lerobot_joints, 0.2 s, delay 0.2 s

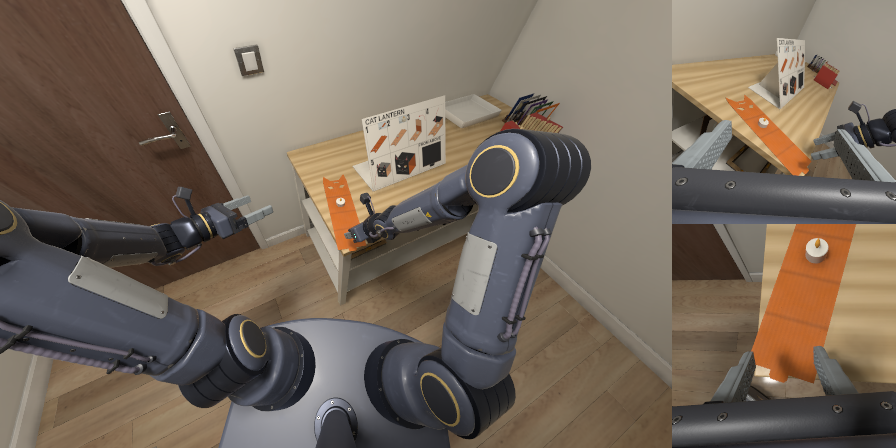R joints -24 43 -11 117 145 5 12, 476 -23 90, 41 36 -84, 61 -79 -4, 62. L joints 33 7 -10 131 82 64 52, 414 258 273, 74 -63 -24, -53 -77 35, 110. Torso joints 516. Base. Camera 44 8 739, 57 5 -82, 9 -100 0
{"right_j1.pos": -24.3, "right_j2.pos": 42.7, "right_j3.pos": -10.8, "right_j4.pos": 117.5, "right_j5.pos": 144.9, "right_j6.pos": 4.6, "right_j7.pos": 11.9, "right_grip.pos": 56, "left_j1.pos": 33.2, "left_j2.pos": 7.4, "left_j3.pos": -9.6, "left_j4.pos": 130.5, "left_j5.pos": 81.6, "left_j6.pos": 63.5, "left_j7.pos": 51.7, "left_grip.pos": 100, "t1.pos": 516.0, "forward.pos": 0.0, "left.pos": 0.0, "turn_left.pos": 0.0}

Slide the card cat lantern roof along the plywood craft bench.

{"right_j1.pos": -33.5, "right_j2.pos": 45.5, "right_j3.pos": -18.6, "right_j4.pos": 117.9, "right_j5.pos": 151.7, "right_j6.pos": 5.1, "right_j7.pos": 16.4, "right_grip.pos": 42, "left_j1.pos": 34.2, "left_j2.pos": 12.9, "left_j3.pos": -9.1, "left_j4.pos": 132.6, "left_j5.pos": 85.4, "left_j6.pos": 67.5, "left_j7.pos": 35.6, "left_grip.pos": 64, "t1.pos": 516.0, "forward.pos": 0.0, "left.pos": -0.1, "turn_left.pos": 0.0}
